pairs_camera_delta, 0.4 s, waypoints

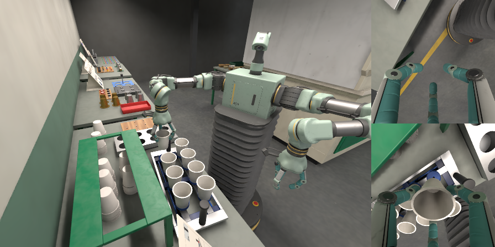R -118 67 883, -3 87 49, 66 -36 66, 61, tips 0 -38 146, 34 19 146, -34 20 146. L 374 229 659, -3 87 49, -5 -49 87, 48, tips 0 32 146, 27 -16 147, -28 -16 147. Base. Camera 708, 2 -87 -49

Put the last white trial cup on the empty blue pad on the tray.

R: position x=-1 y=+14 z=+8 rotation rx=+0.0 ry=+0.0 rz=-0.1 grip=-15 thumb thumb_x=+0 thumb_y=+1 thumb_z=-1 index index_x=-3 index_y=-1 index_z=-1 middle middle_x=+3 middle_y=-1 middle_z=-1 | L: position x=+0 y=+0 z=+0 rotation rx=+0.0 ry=+0.0 rz=-0.1 thumb thumb_x=+0 thumb_y=+0 thumb_z=+0 index index_x=-1 index_y=-1 index_z=+0 middle middle_x=+0 middle_y=+0 middle_z=+0 | base forward=+0 left=+0 turn_left=+0.0
